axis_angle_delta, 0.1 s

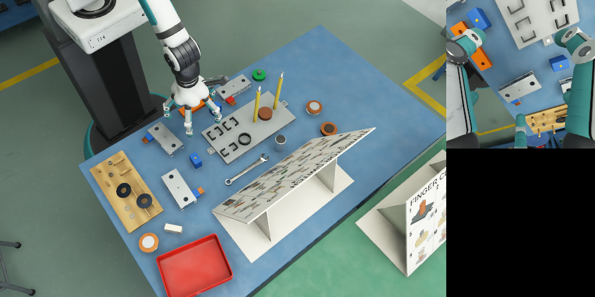R 517 23 154, 0 5 -100, 9 -99 -5, 140, tips 0 -78 147, 73 -24 147, 46 63 147, -46 63 147, -73 -24 147. Base. Camera 1035 -326 1025, -36 33 -87, 67 74 0

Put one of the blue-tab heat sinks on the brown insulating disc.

position: -1.2 -2.5 -1.7; rotation: 0.02 0.04 -1.00 15.0; gripper: 14.0; thumb: 0.0 0.1 0.0; index: 0.0 0.0 0.0; middle: 0.0 0.0 0.0; ring: 0.0 -0.1 0.0; little: 0.0 0.0 0.0
base: 0.0 0.0 0.0
